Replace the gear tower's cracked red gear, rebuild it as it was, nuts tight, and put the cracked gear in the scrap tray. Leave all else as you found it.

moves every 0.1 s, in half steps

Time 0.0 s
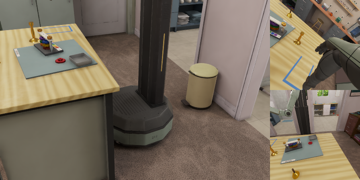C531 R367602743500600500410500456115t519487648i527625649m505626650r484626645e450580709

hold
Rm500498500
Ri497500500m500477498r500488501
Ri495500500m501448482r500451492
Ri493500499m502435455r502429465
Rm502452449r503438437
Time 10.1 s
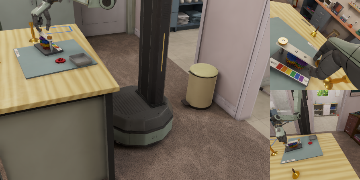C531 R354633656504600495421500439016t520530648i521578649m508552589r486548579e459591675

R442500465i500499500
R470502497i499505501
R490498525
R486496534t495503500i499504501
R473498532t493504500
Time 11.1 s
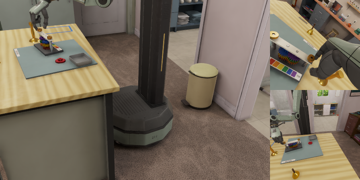C531 R350633665504600495420499439018t516533648i519586651m508552589r486548579e453589677

R514502474t503497501
R519502462i501491499
R531502469i502489498
R537500484i502488498
R507500478i502487498
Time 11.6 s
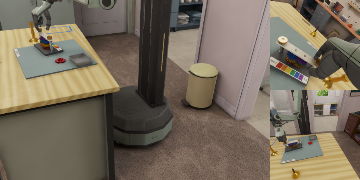C531 R356633658504600495421500439019t519530649i521583650m508552589r486548579e459591675

R454500458i501489498
R442500465i500499500
R470502497i499504501
R489498523i499505501
R486498534t496504499
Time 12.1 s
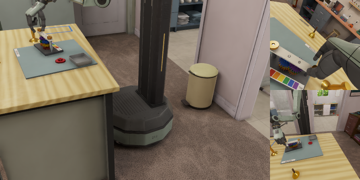C531 R348633655505600495421501439021t525526650i520581650m508552589r486548579e451588674

R473500532t493504499
R462500520t492507498
R490498525t493510498
R544498543t497512498
R558500533t501504499
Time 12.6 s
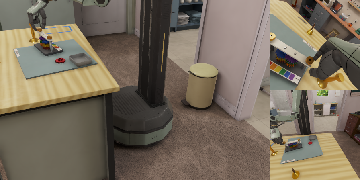C531 R349633664504600495420500439016t516532648i520583650m508552589r486548579e451588677

R531498500t503499500
R514500476t503497501
R520502464i501492499
R531502469i502489499
R537500482i502488498
